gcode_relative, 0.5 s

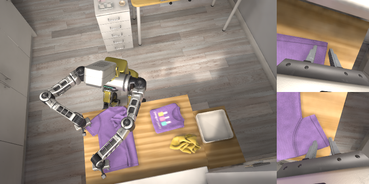R 395 -122 30, 0 0 -100, 72 -70 0, 38. L 648 104 33, 21 9 -97, 42 -91 0, 39. Base. Camera 616 402 1459, -38 -13 -91, -24 97 -4

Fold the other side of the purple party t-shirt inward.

T1 G91 G1 X-0.2 Y0.1 Z-9.1 A0.0 B0.0 C0.6 S37.7
T2 G91 G1 X0.3 Y0.0 Z-9.3
